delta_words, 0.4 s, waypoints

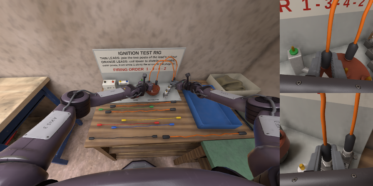R 289 546 630, -51 41 75, 82 -1 57, 18. L 78 528 606, 35 41 84, 92 0 -39, 19. Base. Head -3 48. Camera 647, 0 74 68, 100 0 0

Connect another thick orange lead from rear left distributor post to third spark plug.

R right 0 tipnear 1 close 18 L left 1 up 2 away 2 tipnear 1 cw 1 tipleft 1 close 18 B501500501
